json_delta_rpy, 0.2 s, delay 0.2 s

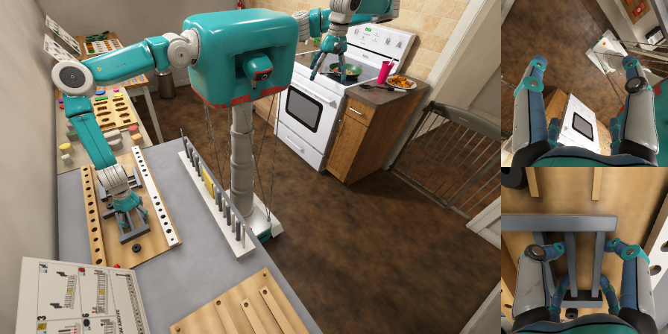R 209 -614 22, 1 -1 -100, 70 71 0, 66, tips 0 -39 123, 41 0 123, 0 40 123, -39 0 123. L 329 151 446, 0 0 -100, 0 -100 0, 126, tips 0 73 123, 73 0 123, 0 -73 123, -73 0 123. Base. Camera 858 -546 764, -59 42 -69, 56 83 3

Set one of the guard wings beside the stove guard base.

{"right": {"position": {"x": -0.3, "y": 1.2, "z": 17.3}, "rotation": {"roll": 0.2, "pitch": 0.2, "yaw": 0.2}, "grip": 0.39}}
